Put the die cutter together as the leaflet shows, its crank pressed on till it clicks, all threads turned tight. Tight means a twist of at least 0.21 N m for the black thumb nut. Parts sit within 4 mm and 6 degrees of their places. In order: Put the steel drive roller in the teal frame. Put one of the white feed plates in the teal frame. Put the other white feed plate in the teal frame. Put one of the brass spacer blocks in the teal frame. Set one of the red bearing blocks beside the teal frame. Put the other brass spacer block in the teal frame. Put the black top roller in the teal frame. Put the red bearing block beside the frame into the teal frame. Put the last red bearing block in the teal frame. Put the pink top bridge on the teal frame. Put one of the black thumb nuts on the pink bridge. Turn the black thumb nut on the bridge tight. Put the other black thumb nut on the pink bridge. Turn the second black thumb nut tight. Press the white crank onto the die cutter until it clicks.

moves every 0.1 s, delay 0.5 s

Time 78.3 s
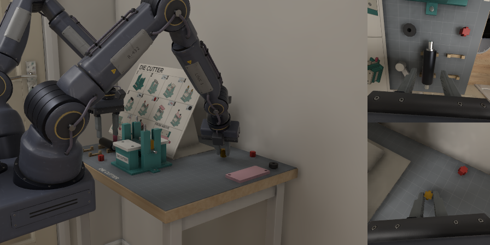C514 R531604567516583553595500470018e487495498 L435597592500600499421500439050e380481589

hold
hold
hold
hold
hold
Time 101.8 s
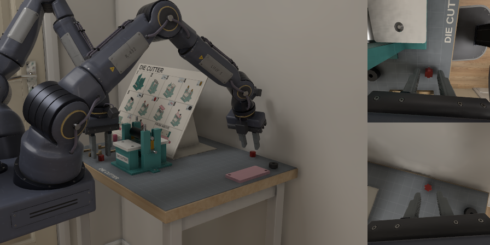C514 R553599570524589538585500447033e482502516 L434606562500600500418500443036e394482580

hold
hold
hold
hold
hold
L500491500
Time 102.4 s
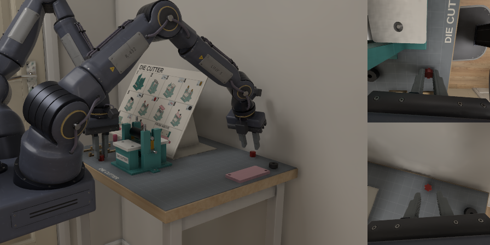C514 R553599569524589538585500447033e482502516 L434606562500600500418500443015e395482580

L500482500
L500468500500498499500
L501458500500494500500
L506449500500485500500
L512446500500475500500
L517452500499466500500
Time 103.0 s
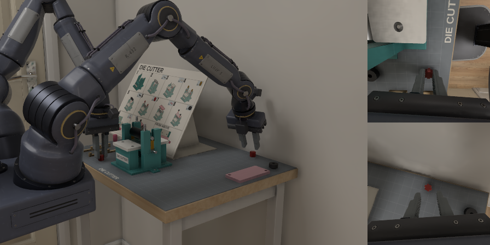C514 R553599570524589538585500447033e482502516 L434605562500600500418500443015e394481580

L520462500499461501500
L522472500500459501500
L522478500500458500500
L521483500500457500500
L521487500500457500500
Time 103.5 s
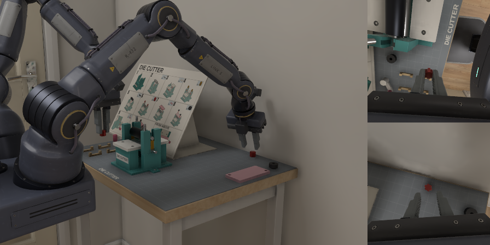C514 R553599570524589538585500447033e482502516 L437583563501600500431500428015e378474577

L522492500500456500500
L520498500500459500500
L516508500500466500500
L511516499500477499500
L505517499500488499500
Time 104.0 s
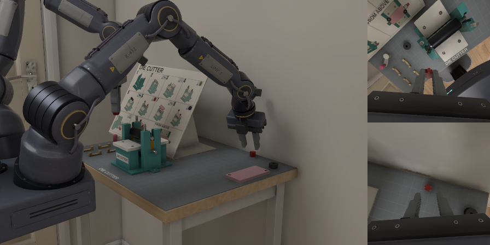C514 R553599569524589538585500447033e482502516 L448568563500600499497499400015e379473571

L501513500500495500500
L499507500
hold
hold
hold
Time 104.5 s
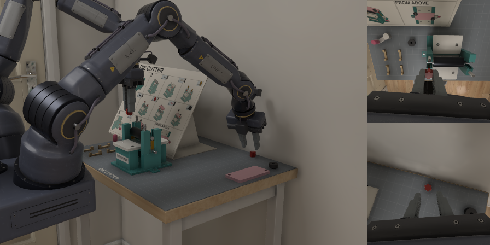C514 R553599569524589538585500447033e482502516 L458570563501600499558499418015e388474567

L499500500
L499502500
L499504500
L499505500
L499505500
L499505500
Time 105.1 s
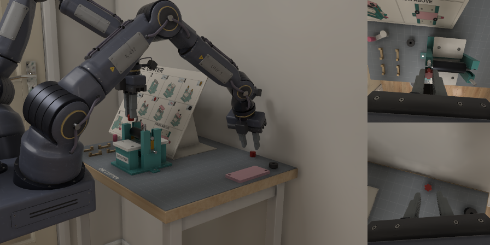C514 R553599569524589538585500447033e482502516 L458574563500600499561499421015e391475567

L498505500
L499499500
L499499499500500500500
hold
hold
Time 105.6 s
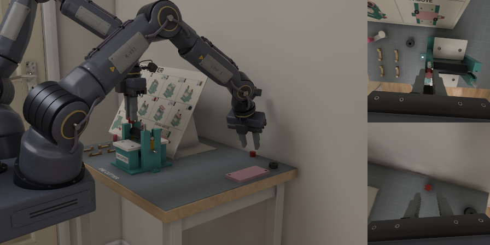C514 R553599569524589538585500447033e482502516 L459576563501600499561499421015e392475567

L499499499
hold
hold
L498500499
hold
